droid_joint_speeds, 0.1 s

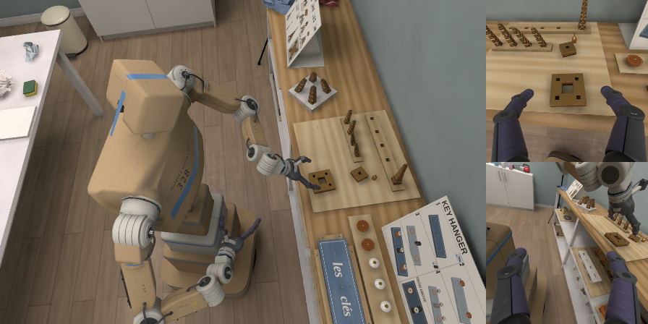R joints 2 44 -23 117 -53 9 107, 269 -95 124, 11 94 -33, 98 -5 19, 126, tips 0 -74 146, 0 74 147. L joints 50 13 -82 88 30 -90 155, 532 138 109, 72 25 -64, 33 -94 0, 110, tips 0 64 146, 0 -63 147. Torso joints 542. Base. Camera 469 -559 1381, -15 49 -86, 99 14 -9

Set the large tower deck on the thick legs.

[0.00, 0.00, 0.00, 0.00, 0.00, 0.00, 0.00, 0.00, 0.000, 0.000, 0.000, 0.000, 0.000, 0.000, -0.24, -0.08, 0.13, -0.45, -0.04, 0.50, -0.05, 0.13, 0.000, 0.000, 0.000, 0.000, 0.000, 0.000, 0.000, 0.000, 0.000, 0.00]
